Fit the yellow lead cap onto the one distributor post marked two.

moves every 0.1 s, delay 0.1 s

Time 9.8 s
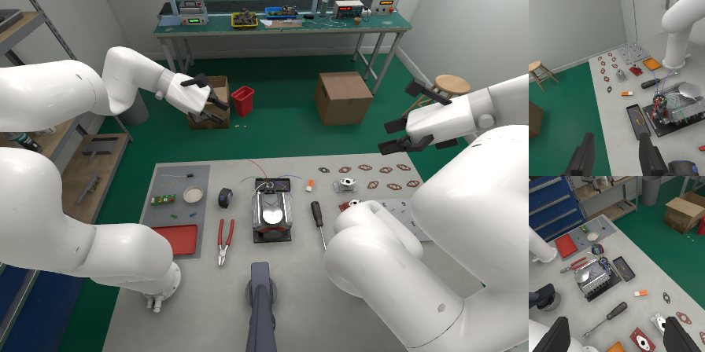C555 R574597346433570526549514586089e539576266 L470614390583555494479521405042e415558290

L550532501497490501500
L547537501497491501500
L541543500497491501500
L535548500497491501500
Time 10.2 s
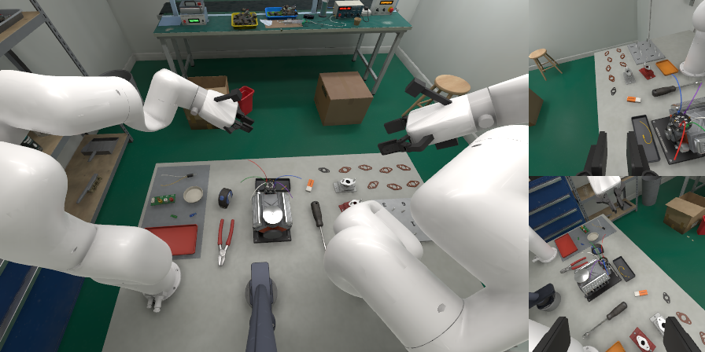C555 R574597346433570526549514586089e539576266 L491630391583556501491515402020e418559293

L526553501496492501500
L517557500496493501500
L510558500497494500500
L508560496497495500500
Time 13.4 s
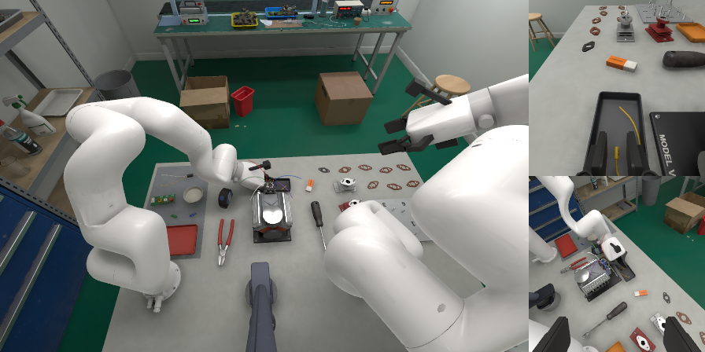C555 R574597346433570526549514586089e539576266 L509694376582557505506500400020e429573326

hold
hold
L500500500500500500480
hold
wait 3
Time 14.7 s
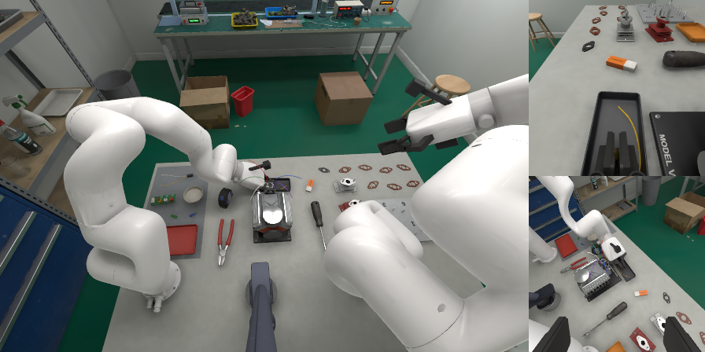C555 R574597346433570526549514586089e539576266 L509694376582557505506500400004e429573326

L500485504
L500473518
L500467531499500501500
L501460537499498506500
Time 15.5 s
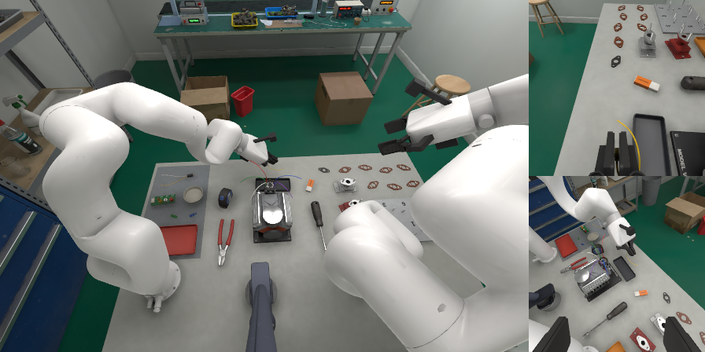C555 R574597346433570526549514586089e539576266 L510670391571570508513499401004e428567316

L505465500497491518500
L505467498496491518500
L504468498496491518500
L504471496495491519500
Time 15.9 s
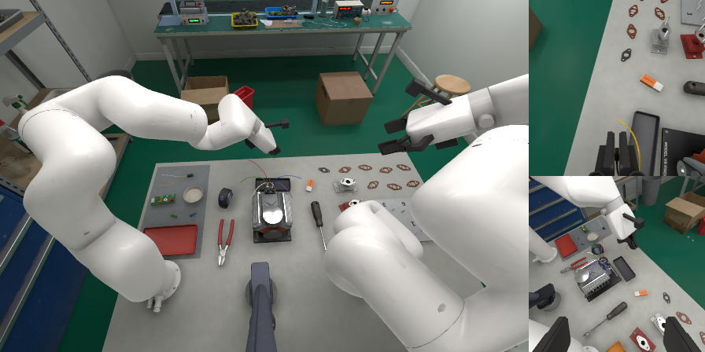C555 R574597346433570526549514586089e539576266 L512657392550585513525500403004e429563306

L502475495494491519500
L500478494493491518500
L499480494493491518500
L499483493492491518500
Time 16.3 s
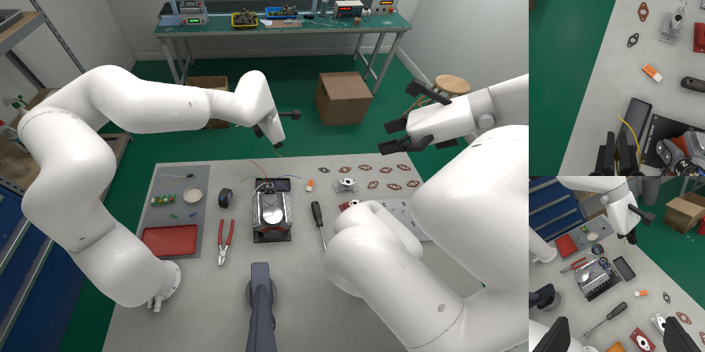C555 R574597346433570526549514586089e539576266 L513646389527596510537500407004e431563303

L500485491491491518500
L499488490491491518500
L498492489491492517500
L497494488490492517500
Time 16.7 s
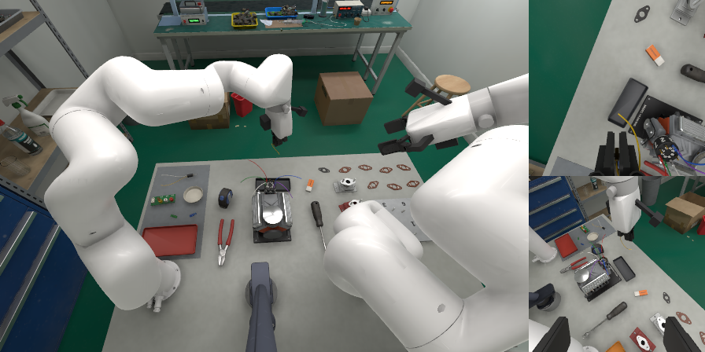C555 R574597346433570526549514586089e539576266 L512640386502600502548501412004e436566308

L496496487489491517500
L496499486488491516500
L496502485487491516500
L495504484487491515500
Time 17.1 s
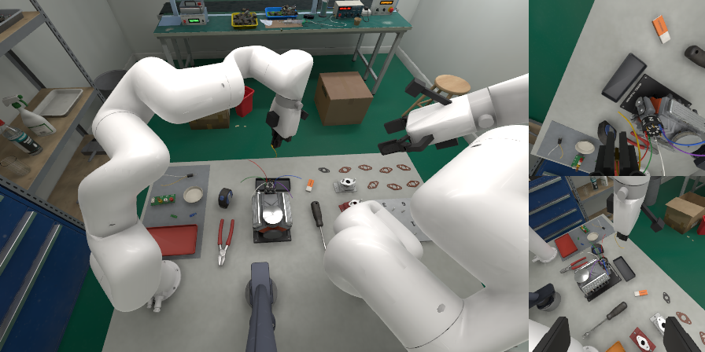C555 R574597346433570526549514586089e539576266 L511639381481597487559501419004e445572314

L495505482487492515500
L494505484488493513500
L495505486489494511500
L496504490491495508500
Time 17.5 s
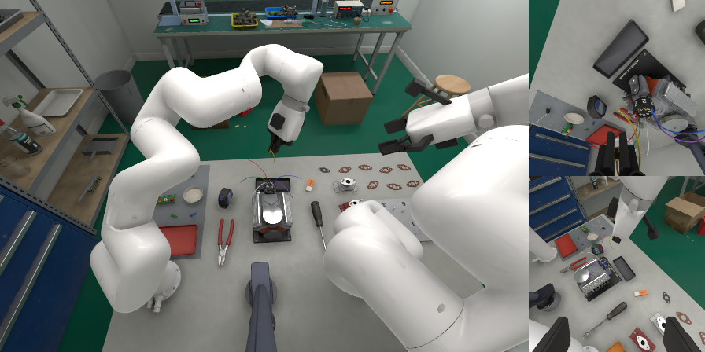C555 R574597346433570526549514586089e539576266 L508640375466589470567501426004e454583322

L498504492493496506500
L499503495495498503500
hold
hold
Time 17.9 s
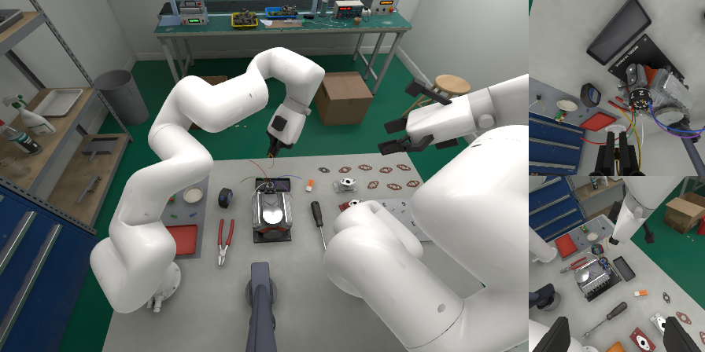C555 R574597346433570526549514586089e539576266 L507641373461584462571500429004e459591326

hold
hold
hold
L504506496500499500500
L508513492500498500500
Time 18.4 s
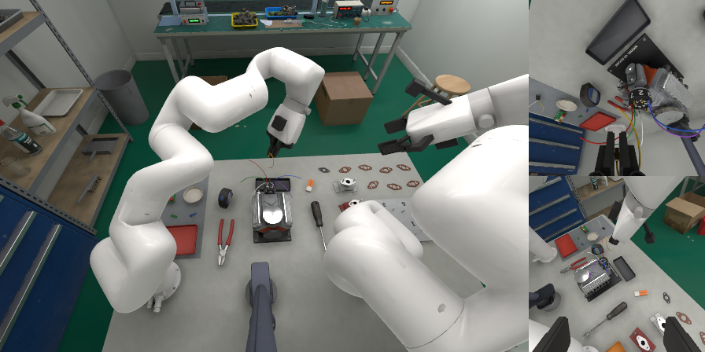C555 R574597346433570526549514586089e539576266 L507641373462584461571500429004e459591326

L512520487500498500500
L513523484500498500500
L510522482500497500500
L506520482
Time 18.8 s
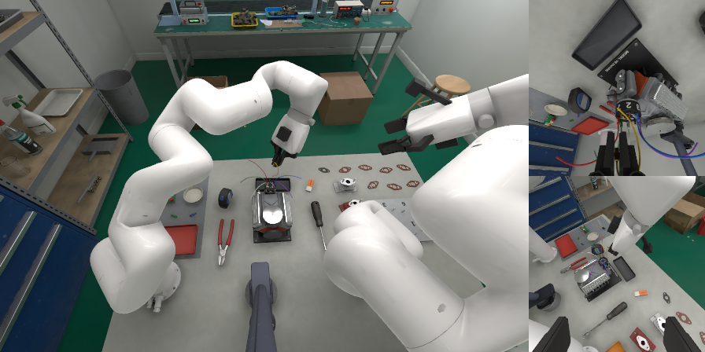C555 R574597346433570526549514586089e539576266 L512649367462584460573500431004e459590325

L500513486
L497507489
L496503494
hold
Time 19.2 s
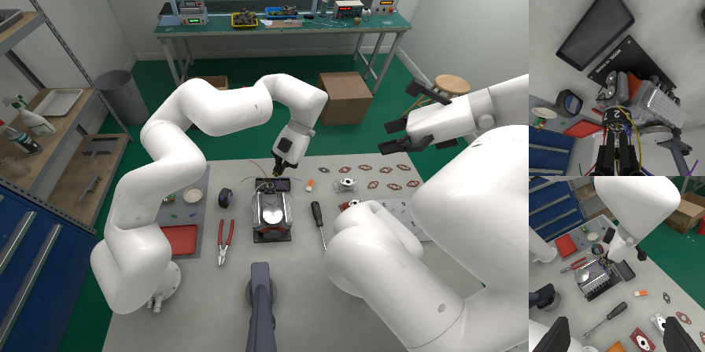C555 R574597346433570526549514586089e539576266 L512654362463584460574500433004e457584321

L499500500
L499500500500499500500
hold
L500500500
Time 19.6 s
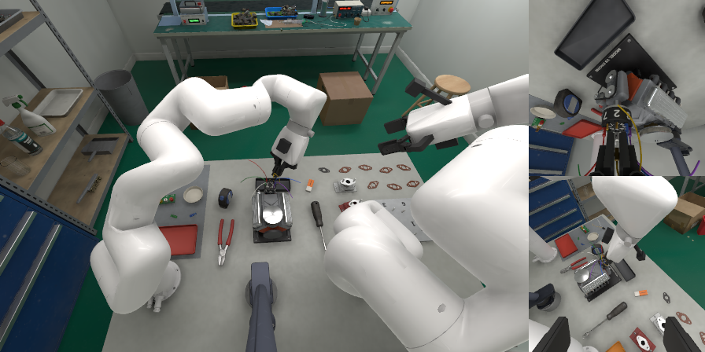C555 R574597346433570526549514586089e539576266 L511654362463584459574500433004e456584321

hold
hold
L500506500
L500511500
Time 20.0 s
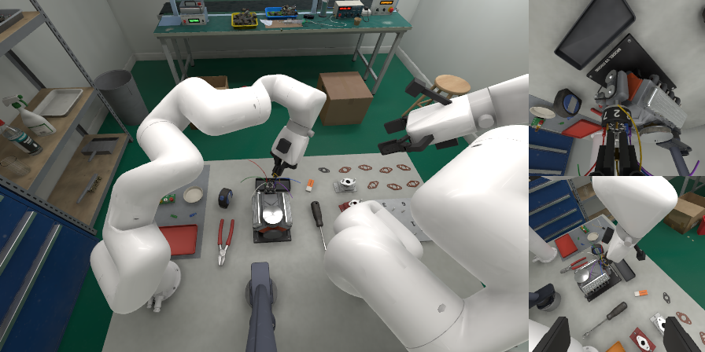C555 R574597346433570526549514586089e539576266 L512654362463584459574500433004e456584321

L499513500
L500510500
L500506500
hold
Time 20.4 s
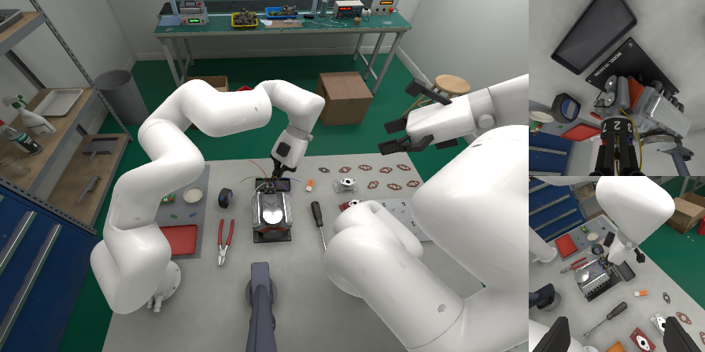C555 R574597346433570526549514586089e539576266 L511659362463584459574500433004e457584321

L500501500
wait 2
L500501500
L500502500
L500504500
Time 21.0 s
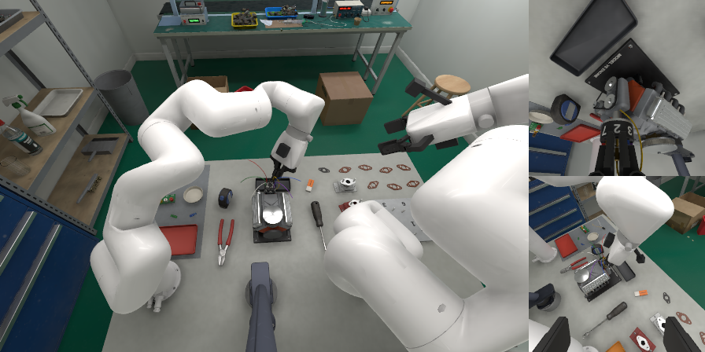C555 R574597346433570526549514586089e539576266 L511659362463584459574500433004e456584321

L500505500
hold
L500503500
L500503500
hold
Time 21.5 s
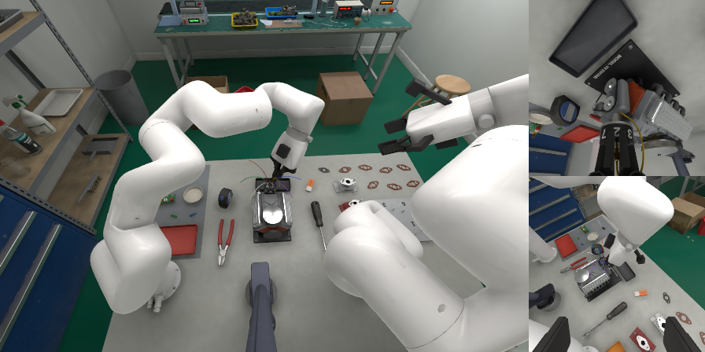C555 R574597346433570526549514586089e539576266 L511660362463584459574500433004e457584321

L500503500
L500504500
hold
L500504499
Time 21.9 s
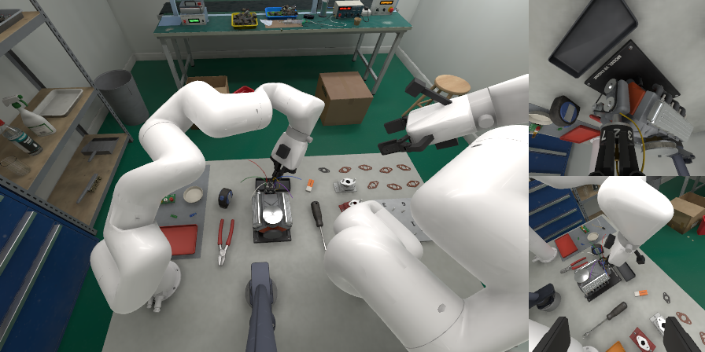C555 R574597346433570526549514586089e539576266 L512661362463584459574500433004e457585321

L500504499
L500503499
L500503499
L499504499
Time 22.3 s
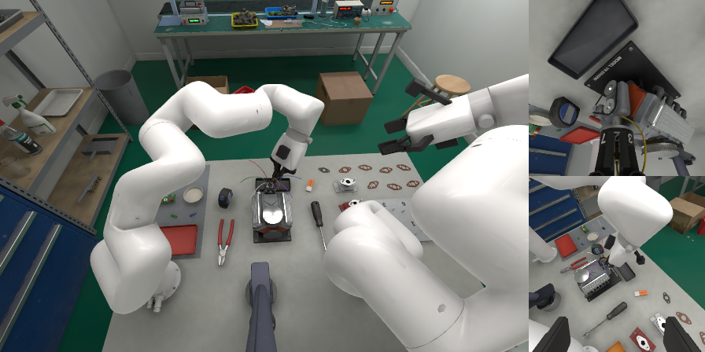C555 R574597346433570526549514586089e539576266 L511661362463584459574500433004e457585321

hold
L499505499
L499506499499501501500
hold
L499506499499500501500
hold
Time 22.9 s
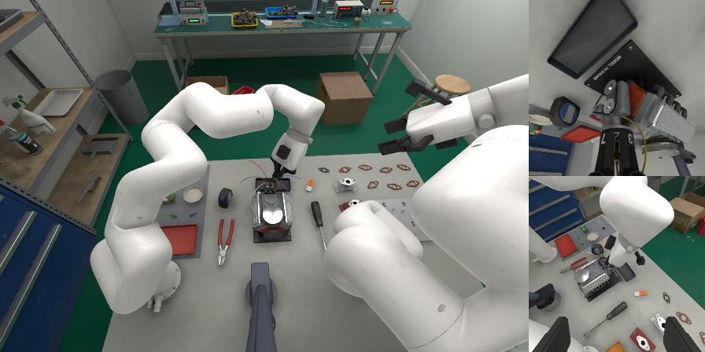C555 R574597346433570526549514586089e539576266 L512662362462583459574500433004e457586322

L499506499499500501500
L500500500500500500500
hold
hold
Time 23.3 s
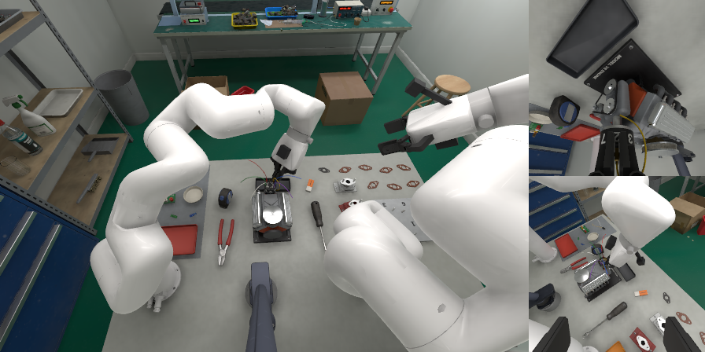C555 R574597346433570526549514586089e539576266 L512662362462583458574500433004e458586322

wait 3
L500499500
hold
hold
L500500500500500500510
L500500500500500500504
hold
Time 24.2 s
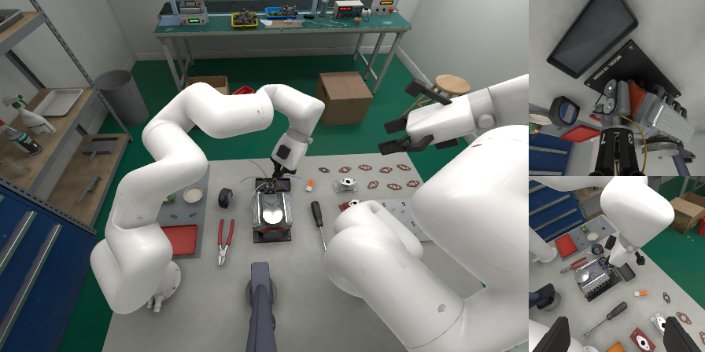C555 R574597346433570526549514586089e539576266 L512662362462583458574500433006e458586322

L501499501
L506491505502500498500
L510481511505500495500
L511471513507500493500
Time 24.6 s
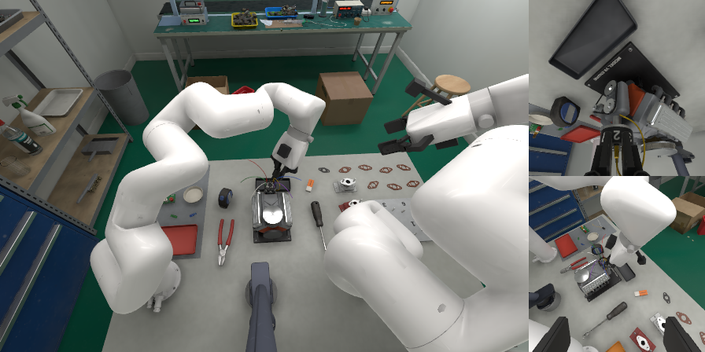C555 R574597346433570526549514586089e539576266 L513660363463584460574500433010e458586322

L509469511508500493535
L507469508508500493500
L507468507509500493500
L505472506508500493500
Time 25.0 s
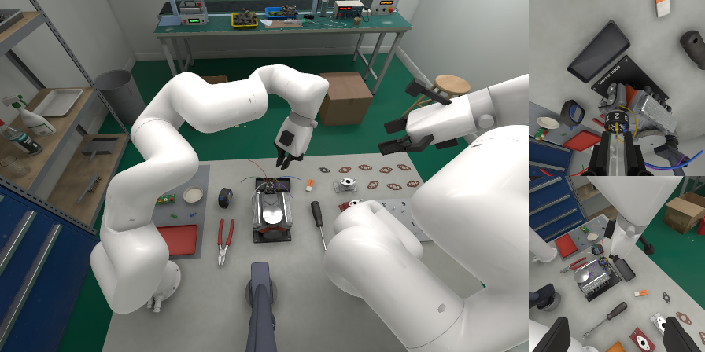C555 R574597346433570526549514586089e539576266 L516647367472591469574500433018e455581320

L504476504506500494500
L503481504505500496500
L503486503503500497500
L502493501
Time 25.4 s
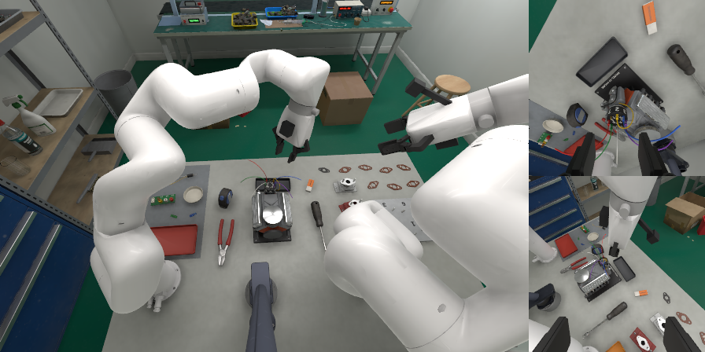C555 R574597346433570526549514586089e539576266 L518638369479595477574500433045e451576316

L500497501501500499500
hold
hold
L500500500
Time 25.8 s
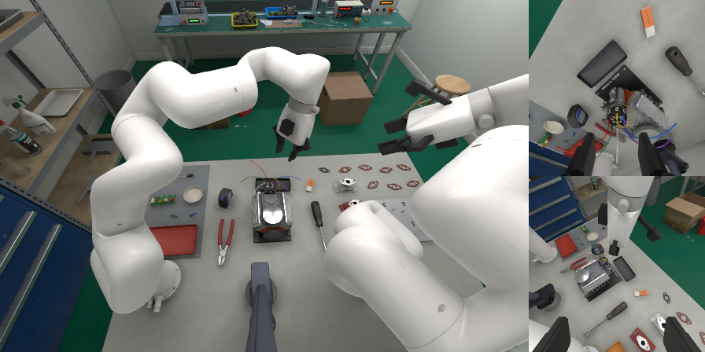C555 R574597346433570526549514586089e539576266 L518637369480596478574500433045e450575315

hold
hold
hold
hold
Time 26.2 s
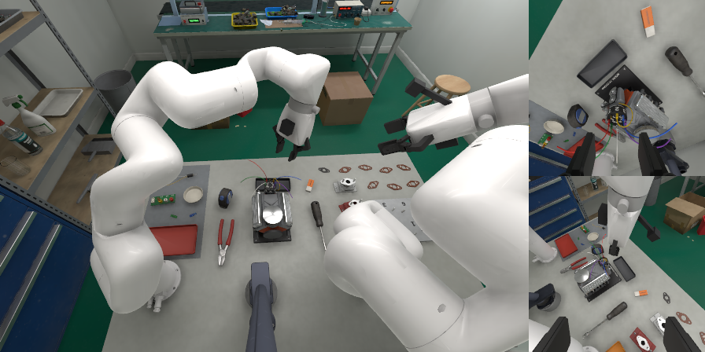C555 R574597346433570526549514586089e539576266 L518637369480596478574500433045e450575315

hold
hold
hold
hold
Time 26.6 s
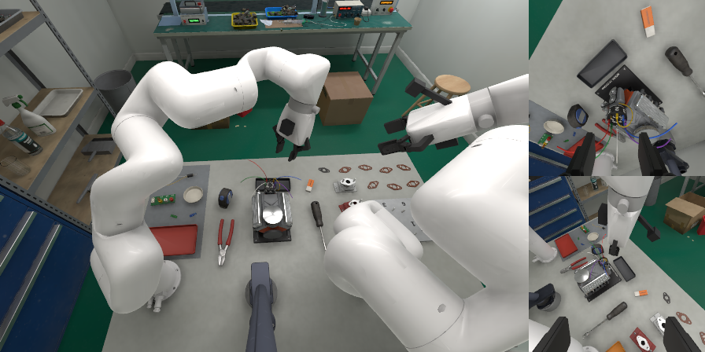C555 R574597346433570526549514586089e539576266 L518637369480596478574500433045e450575315

done
